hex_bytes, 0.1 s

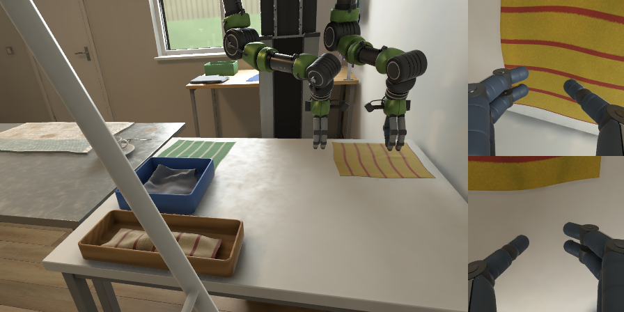R 249 381 888, -3 99 -15, -19 -16 -97, 40, tips 0 -29 145, 12 28 147, -12 28 147. L 459 383 839, -4 97 -23, 18 23 96, 41, tips 0 30 145, 12 -28 147, -12 -28 147. Base. Camera 451, -3 42 91, 100 7 0

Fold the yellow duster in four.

80080F80980A800800AF48008008008008008008008008008007F280A7F3800800AEB80080080080080080080080080080E800800
